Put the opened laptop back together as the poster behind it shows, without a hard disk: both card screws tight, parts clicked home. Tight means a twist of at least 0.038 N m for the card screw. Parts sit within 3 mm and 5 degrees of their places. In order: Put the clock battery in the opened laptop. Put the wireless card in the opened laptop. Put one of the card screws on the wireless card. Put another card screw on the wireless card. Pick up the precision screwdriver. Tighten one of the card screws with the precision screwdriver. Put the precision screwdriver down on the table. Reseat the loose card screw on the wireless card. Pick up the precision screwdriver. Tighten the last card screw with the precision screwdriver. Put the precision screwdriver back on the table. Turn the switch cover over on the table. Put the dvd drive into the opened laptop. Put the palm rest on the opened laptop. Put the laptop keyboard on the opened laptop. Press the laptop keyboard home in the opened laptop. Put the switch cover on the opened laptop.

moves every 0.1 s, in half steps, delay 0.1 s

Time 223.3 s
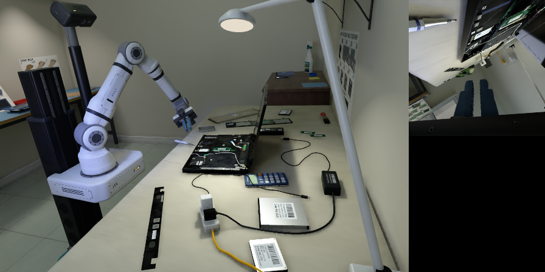C520 R474600545511537408588453491009e421509558

R516502474537552482500
R518504475537552482500
R519506477537552482500
R521508478539552481500
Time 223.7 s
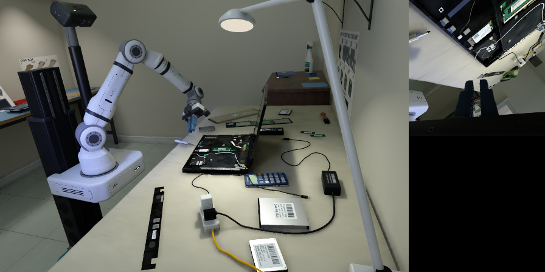C520 R478601540484561422569451447009e425507548

R523512479539554481500
R523514479539556481500
R525518479539556481500
R527520480539556481500
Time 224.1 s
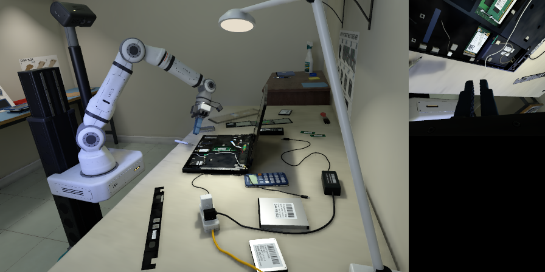C520 R482603536469581449538462416009e426506539

R529524479539554481500
R531534480537552482500
R529540479534546483500
R525544484526534486500
